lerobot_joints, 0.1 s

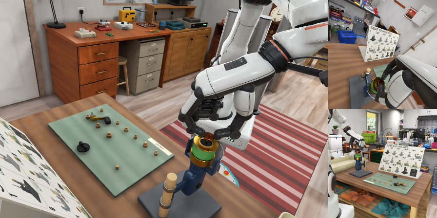R joints -21 7 92 -67 98 67, 609 57 222, 1 2 -100, 35 -94 -1, 7, tips 25 46 155, 26 85 157, 9 63 94, -14 60 83, -31 58 76. Torso joints 440. Base. Camera 1015 96 520, -79 -30 -53, -43 89 15
{"j1.pos": -20.9, "j2.pos": 7.4, "j3.pos": 91.8, "j4.pos": -67.1, "j5.pos": 97.9, "j6.pos": 66.7, "grip.pos": 5, "thumb_x.pos": 24.7, "thumb_y.pos": 45.7, "thumb_z.pos": 155.2, "index_x.pos": 25.8, "index_y.pos": 84.8, "index_z.pos": 156.9, "middle_x.pos": 9.2, "middle_y.pos": 62.6, "middle_z.pos": 93.7, "ring_x.pos": -14.1, "ring_y.pos": 59.6, "ring_z.pos": 83.5, "little_x.pos": -30.5, "little_y.pos": 58.2, "little_z.pos": 75.7, "t1.pos": 439.6, "forward.pos": 0.0, "left.pos": 0.0, "turn_left.pos": 0.0}

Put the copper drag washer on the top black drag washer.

{"j1.pos": -20.8, "j2.pos": 7.3, "j3.pos": 92.3, "j4.pos": -66.9, "j5.pos": 97.5, "j6.pos": 67.0, "grip.pos": 0, "thumb_x.pos": 24.7, "thumb_y.pos": 48.7, "thumb_z.pos": 154.1, "index_x.pos": 26.2, "index_y.pos": 81.7, "index_z.pos": 155.6, "middle_x.pos": 9.3, "middle_y.pos": 62.6, "middle_z.pos": 93.4, "ring_x.pos": -14.3, "ring_y.pos": 59.9, "ring_z.pos": 82.8, "little_x.pos": -29.9, "little_y.pos": 58.2, "little_z.pos": 76.0, "t1.pos": 439.6, "forward.pos": -0.1, "left.pos": 0.0, "turn_left.pos": 0.0}
